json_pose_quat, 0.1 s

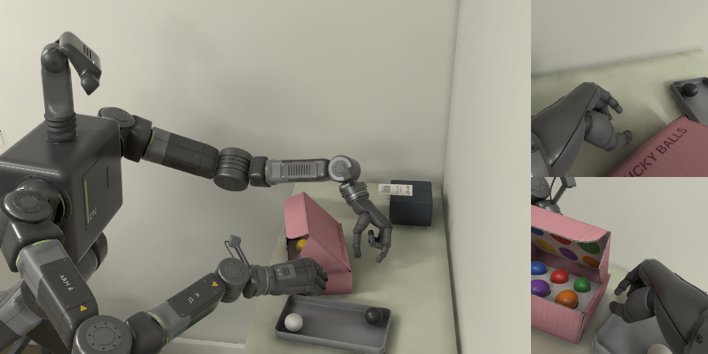R 590 -38 858, 39 50 -77, 84 15 53, 4, tips 15 33 125, 16 60 126, 6 43 74, -10 40 66, -22 39 60. L 698 117 839, -16 -63 -76, -99 8 14, 21, tips 15 -22 125, 16 -71 126, 7 -44 74, -10 -40 66, -21 -39 60. Base. Camera 746 -1181 1727, -19 87 -46, 98 19 -5
{"right": {"position": [0.590, -0.038, 0.858], "rotation": [0.011, 0.555, 0.759, 0.340], "gripper": 0.004, "thumb": [0.015, 0.033, 0.125], "index": [0.016, 0.060, 0.126], "middle": [0.006, 0.043, 0.074], "ring": [-0.010, 0.040, 0.066], "little": [-0.022, 0.039, 0.060]}, "left": {"position": [0.698, 0.117, 0.839], "rotation": [0.295, 0.653, -0.673, 0.182], "gripper": 0.021, "thumb": [0.015, -0.022, 0.125], "index": [0.016, -0.071, 0.126], "middle": [0.007, -0.044, 0.074], "ring": [-0.010, -0.040, 0.066], "little": [-0.021, -0.039, 0.060]}, "base": [0.000, 0.000, 0.000]}

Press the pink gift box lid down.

{"right": {"position": [0.596, -0.024, 0.847], "rotation": [0.012, 0.555, 0.759, 0.340], "gripper": 0.003, "little": [-0.021, 0.039, 0.060]}, "left": {"position": [0.698, 0.117, 0.838], "index": [0.015, -0.071, 0.126], "ring": [-0.010, -0.040, 0.065]}}
